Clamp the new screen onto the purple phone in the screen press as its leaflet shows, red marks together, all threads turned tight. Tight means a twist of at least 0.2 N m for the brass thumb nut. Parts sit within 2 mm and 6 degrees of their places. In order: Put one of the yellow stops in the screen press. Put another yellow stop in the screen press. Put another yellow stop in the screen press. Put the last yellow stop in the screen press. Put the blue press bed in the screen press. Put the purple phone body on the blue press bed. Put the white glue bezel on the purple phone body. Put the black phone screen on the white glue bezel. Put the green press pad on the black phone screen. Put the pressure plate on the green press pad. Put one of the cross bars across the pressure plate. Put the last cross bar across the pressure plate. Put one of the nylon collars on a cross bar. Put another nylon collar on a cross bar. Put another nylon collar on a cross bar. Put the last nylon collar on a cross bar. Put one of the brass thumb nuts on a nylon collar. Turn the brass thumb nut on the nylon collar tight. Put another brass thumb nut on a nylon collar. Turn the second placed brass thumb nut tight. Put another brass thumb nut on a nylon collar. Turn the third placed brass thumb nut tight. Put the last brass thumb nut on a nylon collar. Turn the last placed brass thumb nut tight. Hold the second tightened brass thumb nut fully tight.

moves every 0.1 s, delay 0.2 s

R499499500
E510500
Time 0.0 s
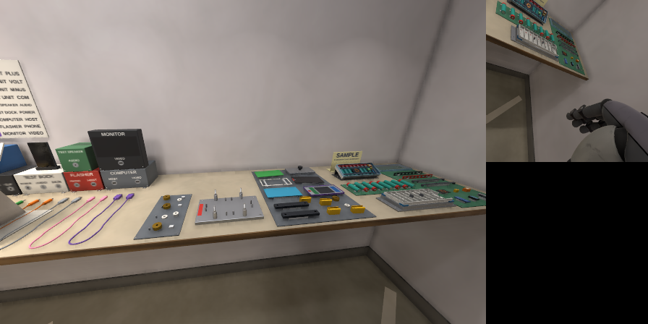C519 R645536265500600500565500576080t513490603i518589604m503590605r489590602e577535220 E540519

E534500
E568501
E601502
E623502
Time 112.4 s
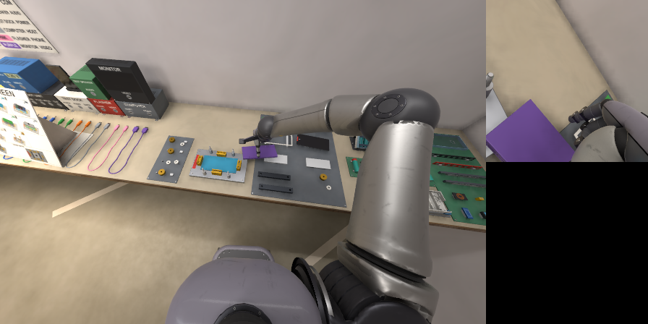C558 R514637354500599486492514599059t513490603i513588604m505537563r492534556e558543295 E502558

R499502499
R499503499
R499504499
R499510498
R499515496
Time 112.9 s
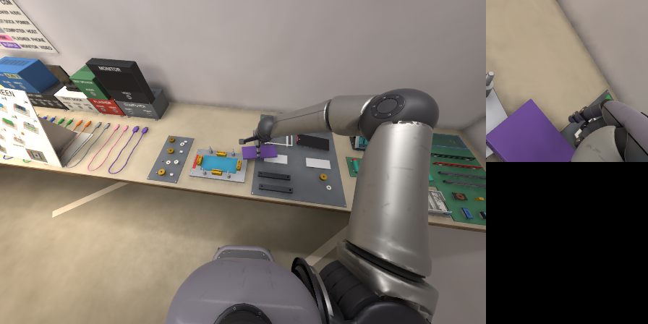C558 R514637354500599486492514599059t513490603i513588604m505537563r492534556e558544296 E502558

R499518496
R500516497t500508501i500496501
R500511498t500509501i500488501
Ri500488501
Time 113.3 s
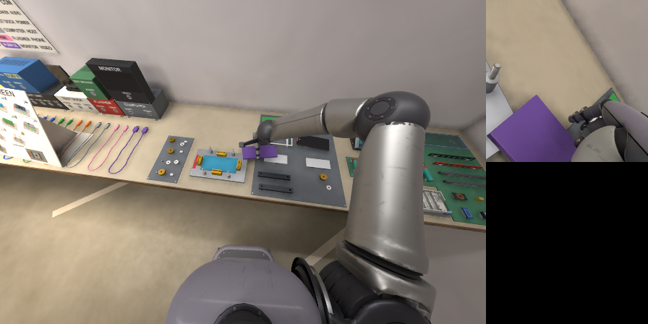C558 R514641354500599486492514599059t513490603i513588604m505537563r492534556e557546297 E502558

R499501499t500505500i500495500
Rt500507501i500496501m500500499
Rt500519501i500485501m500500497r500500498
Rt501529499i501473499
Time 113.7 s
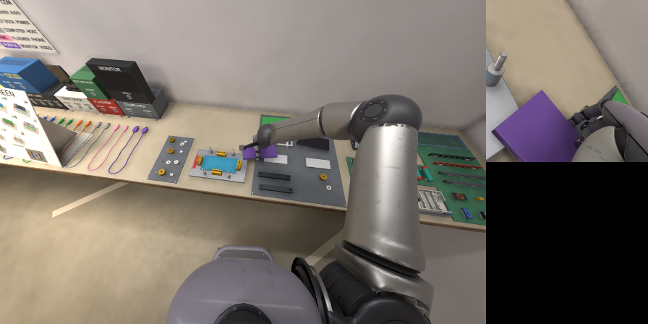C558 R514644353500599486492514599048t513498604i513579605m505537563r492534556e557547297 E502558

Rt502531498i502470498m500500497r500500497
Rt502531497i502469497m500500497
Rr500500498
Rm500500497r500500498
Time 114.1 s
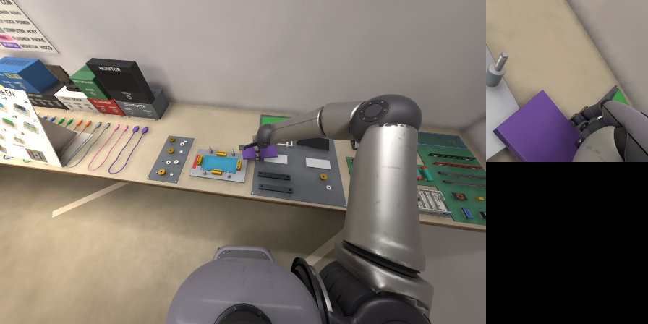C558 R514644353500599486492514599045t512500605i512579605m505537559r492534553e557547297 E502558

R500498498501501499500r500500498
R500495496504503499500
R502493494506504499500m500500498r500500498
R506492492508505500500
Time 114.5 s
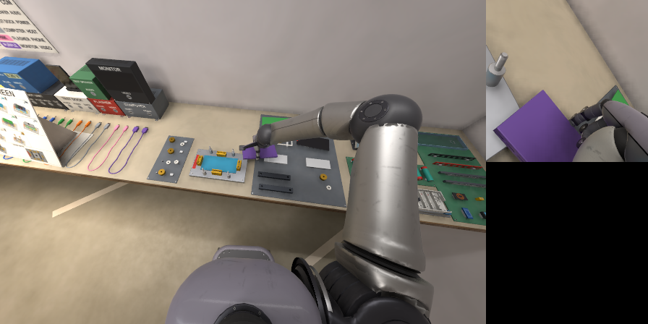C558 R514644353500599486492514599044t513500605i512578605m505537556r492534551e557547297 E502558

R511493491509506500500
R517495491510506500500t501531497m500501498r500501498
R520497491508506500500
R521498491505507500500
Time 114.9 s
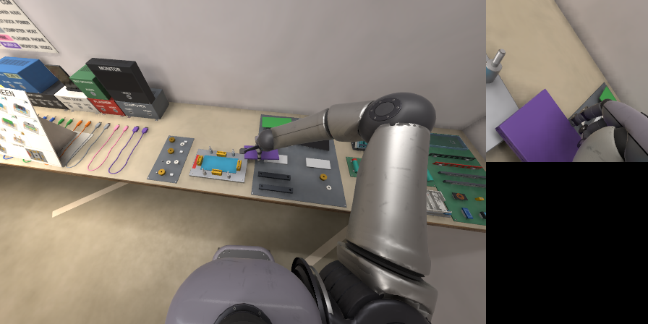C558 R516642351500600495498505600044t513500605i512578605m505537554r492534549e559545296 E502558

R522498491502507500500
R522498491501507500500r500501499
R523499491500506499500
R523499491500506499500
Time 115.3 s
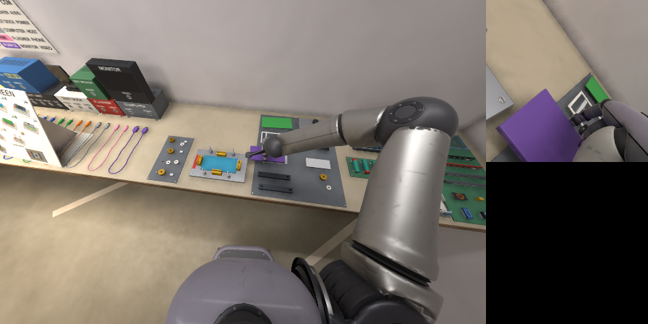C558 R523642349500600500505500600045t513500605i512578605m505538553r492535547e565546293 E502558

R522500492500506499500
R521501492500506500500
R517504494500505500500
R512506495
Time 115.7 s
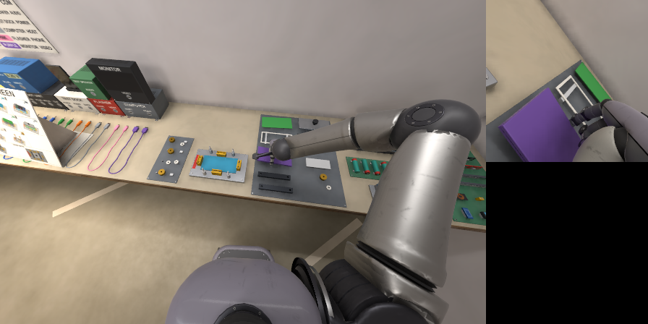C558 R530642346500600501512499599045t513500605i512578605m505538553r492536547e570545291 E502558

R507507497
Rt500531497i503469497r500501500
hold
hold
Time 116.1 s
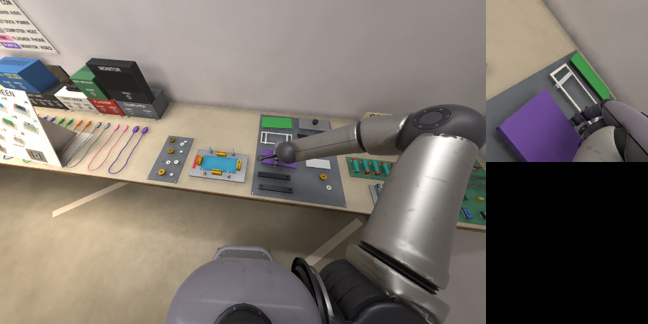C558 R534644345500600500515500599045t513500605i512578605m505538553r492536547e573546289 E502558

hold
Rt500516500i501484500
Rt501500500i499500500
Rt501499500i500501500
Rt501497500i500502500
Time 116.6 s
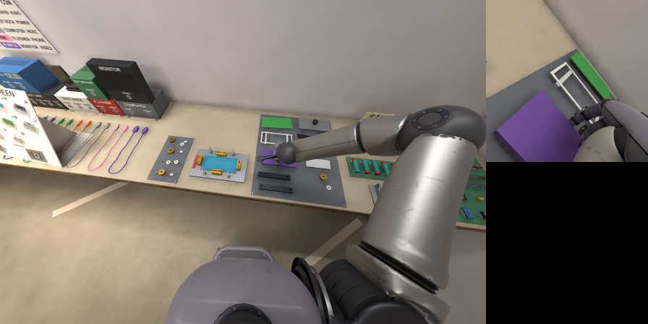C558 R535644345500600500515500599045t511500604i513579605m505538553r492536547e573546289 E502558

Rt500497500i500503500
Rt500494500i500506500m500499502r500499502
Rm500499506r500499504
Rm500498506r500499504
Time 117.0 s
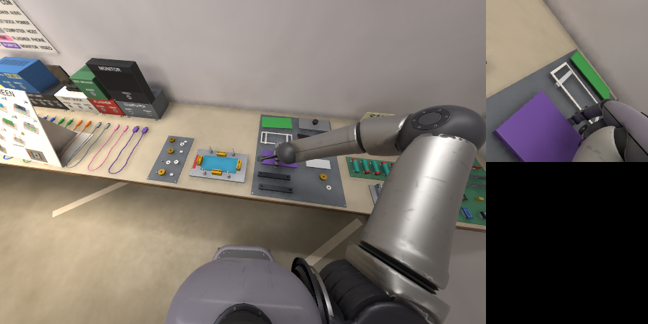C558 R535644345500600500515500599052t512496604i512583605m505538553r492536547e573546289 E502558

Rm500499506r500499505
Rm500500504r500499504
Rm500501503r500499504
hold
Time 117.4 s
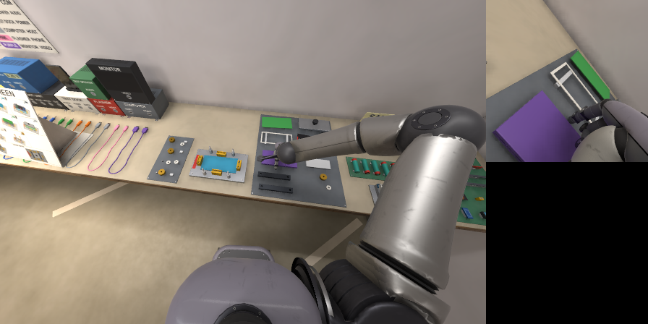C558 R535644345500600500515500599057t512492604i512587604m505536560r492535552e573546289 E502558

hold
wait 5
R491500501
R484500502
R476500503
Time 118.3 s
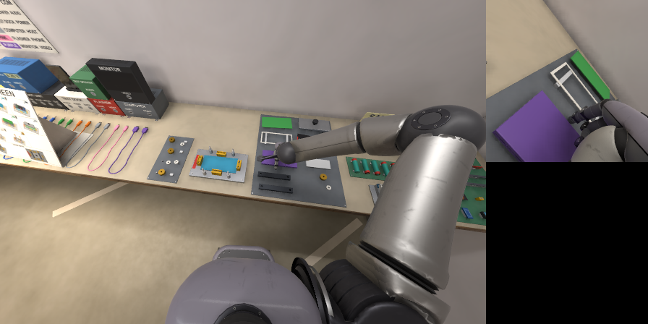C558 R535644345500600500515500599057t512492604i512587604m505537562r492534555e573546289 E502558

R474500503
R473499503
R476499503e487504508
R483499502e491504506
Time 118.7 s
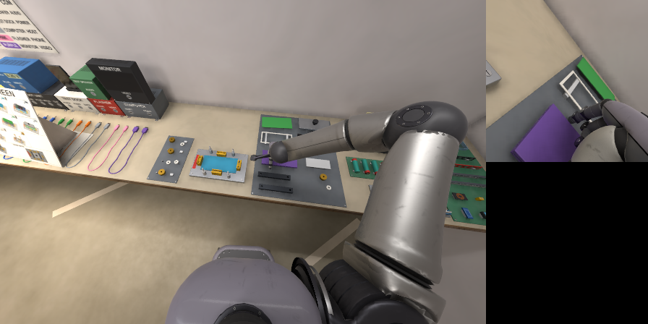C558 R528644346500600500515500599057t512492604i512587604m505537562r492534555e569547292 E502558

hold
R496499500
hold
hold
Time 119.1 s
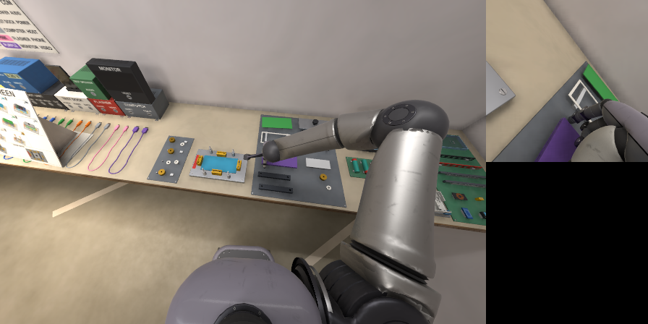C558 R523645347500600500515500599057t512492604i512587604m505537562r492534555e565548294 E502558

hold
Rt501510501i500492501
Rt501512501
Rt500505500i500493500
Rt500499500i500499500
Rt500507501i501490501m500500499r500500499
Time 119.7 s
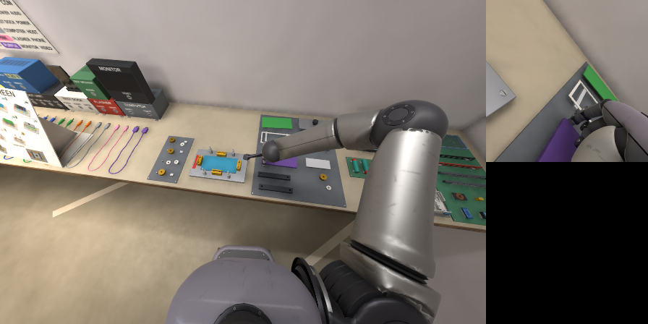C558 R523645347500600500515500599047t513499605i512581605m505537562r492534555e565548294 E502558

Rt501519501i501482501m500500497r500500497
Rt501525500i501476500
Rm500500497
Rt501525499i501476499m500500497r500500498
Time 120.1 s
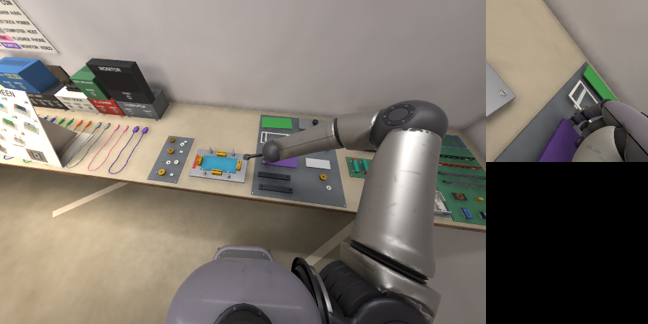C558 R523645347500600500515500599046t513499605i513579605m505537560r492534553e565548294 E502558

Rr500500498
Rm500500497r500500498
hold
Ri502475499m500500498r500500498
Rm500500498
R499499499
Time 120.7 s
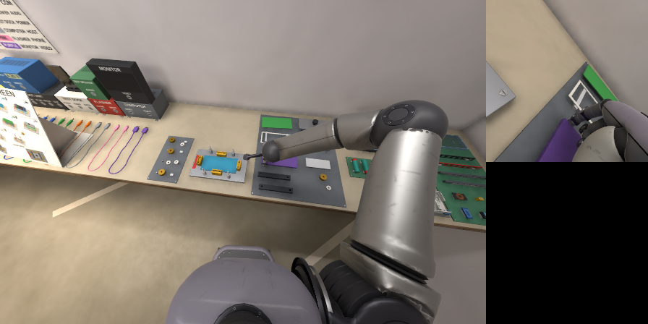C558 R523645347500600500515500599045t513500605i513578605m505537555r492534550e565548294 E502558

R499494499m500501498r500501499
R500488499
R502479499
R505472498r499501499
R509467498
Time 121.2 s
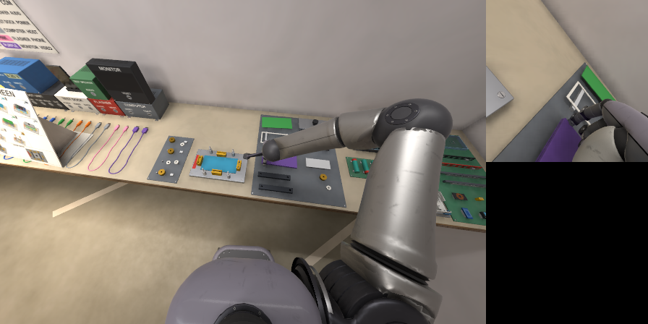C558 R523643347500600501515499599045t513500605i513578605m505538553r492535548e565547294 E502558

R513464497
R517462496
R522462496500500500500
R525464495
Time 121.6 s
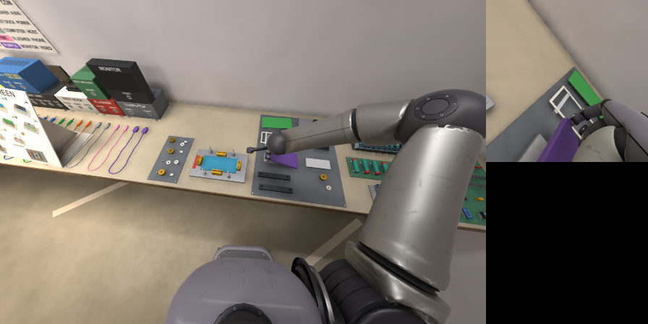C558 R526633346500600501515499599045t513500605i513578605m505538553r491536547e568540290 E502558

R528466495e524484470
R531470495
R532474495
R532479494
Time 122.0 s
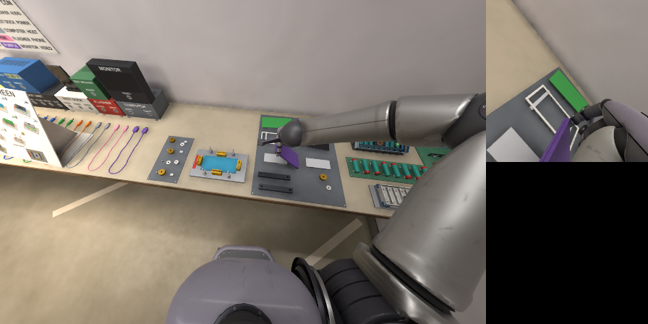C558 R534621345500600501515499599045t513500605i513578605m505538553r491536547e574533281 E502558

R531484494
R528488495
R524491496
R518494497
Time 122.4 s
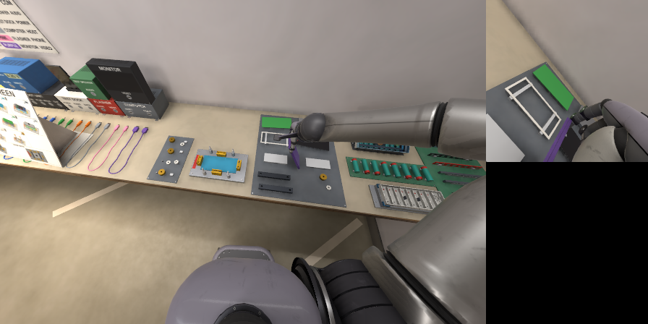C558 R545615343500600501515499599045t513500605i513578605m505538553r491536547e581530272 E502558

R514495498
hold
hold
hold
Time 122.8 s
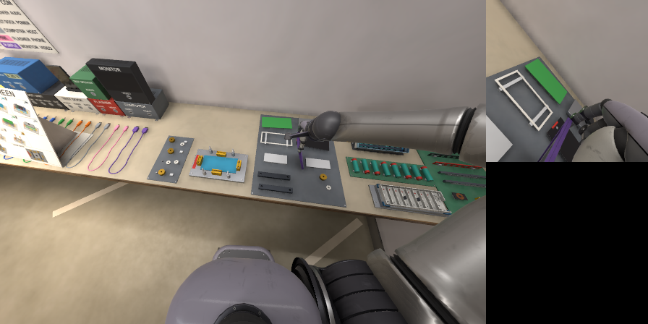C558 R551613342500600501515499599045t513500605i513578605m505538553r491536547e585530267 E502558

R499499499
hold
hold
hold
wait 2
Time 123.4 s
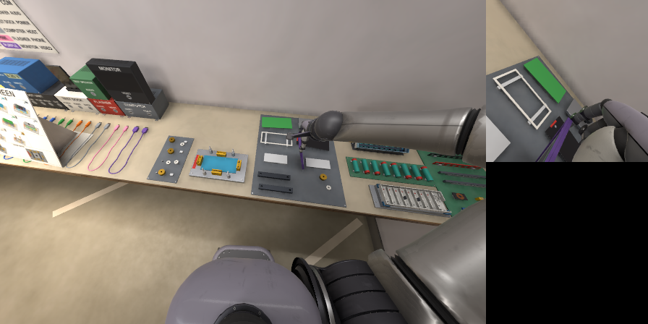C558 R552613342500600501515499599045t513500605i513578605m505538553r491536547e586530266 E502558

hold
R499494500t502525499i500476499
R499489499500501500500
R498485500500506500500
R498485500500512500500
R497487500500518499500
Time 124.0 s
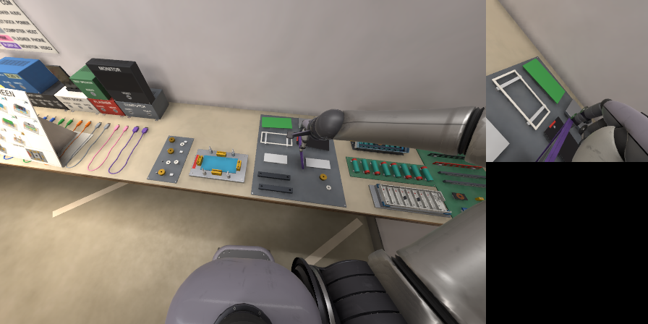C558 R552611342500600500516500599045t514500605i512578605m505538553r491536547e586530265 E502558

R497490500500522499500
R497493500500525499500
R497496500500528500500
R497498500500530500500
